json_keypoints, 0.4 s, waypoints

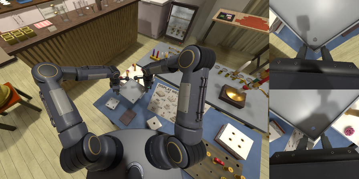R 501 -110 152, 0 -2 -100, 100 8 -1, 37. L 483 127 153, -1 2 -100, -100 -8 1, 39. Base. Head -1 56. Camera 45 -1 829, 56 -1 -83, -3 -100 0
{"right": {"points": [501.6, -107.4, 272.4, 473.0, -112.4, 152.6, 529.3, -108.0, 152.3]}, "left": {"points": [484.0, 123.7, 272.6, 453.7, 124.2, 152.8, 512.2, 129.1, 152.4]}, "base": [0.0, 0.0, 0.000], "head": [-0.026, 0.977]}

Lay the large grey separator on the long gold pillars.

{"right": {"points": [651.0, -125.6, 331.8, 624.3, -131.1, 211.9, 677.3, -124.0, 211.8]}, "left": {"points": [621.3, 100.7, 331.4, 592.9, 98.7, 211.5, 648.3, 106.4, 211.3]}, "base": [1.5, -0.8, 0.001]}
